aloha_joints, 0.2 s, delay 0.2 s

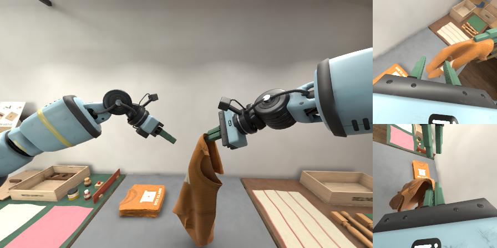R joints 166 22 -144 101 5 17 -101, 530 -41 528, 52 67 -53, 71 1 70, 3. L joints 117 37 -76 87 -77 65 0, 568 93 511, 42 -61 -67, -82 -58 1, 45. Torso joints 499. Base. Head 3 14. Camera 132 5 674, 97 5 -24, 5 -100 0
[2.046, 0.649, -1.324, 1.524, -1.344, 1.137, -0.008, 0.41, 2.897, 0.380, -2.517, 1.768, 0.089, 0.302, -1.757, 0.02, 0.499, 0.000, 0.000, 0.000, 0.054, 0.244]

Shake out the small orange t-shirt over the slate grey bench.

[2.079, 0.728, -1.280, 1.560, -1.286, 1.199, -0.032, 0.50, 2.883, 0.394, -2.488, 1.753, -0.012, 0.316, -1.663, 0.00, 0.499, 0.000, 0.000, 0.000, 0.053, 0.247]
